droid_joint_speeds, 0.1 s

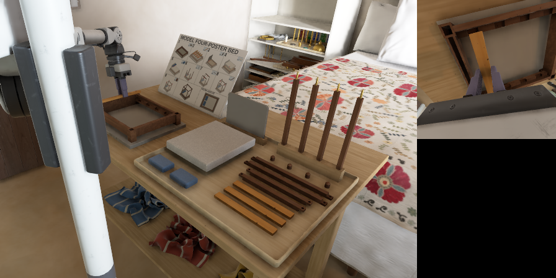R joints -36 90 104 42 69 87 29, 883 149 94, -12 -18 -98, -53 -82 21, 21. Torso joints 667. Base. Camera -222 -400 571, 86 15 -49, 19 -98 5

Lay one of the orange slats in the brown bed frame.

[0.09, -0.07, 0.01, -0.20, 0.02, 0.00, 0.10, 0.90, 0.000, 0.000, 0.000, 0.00]
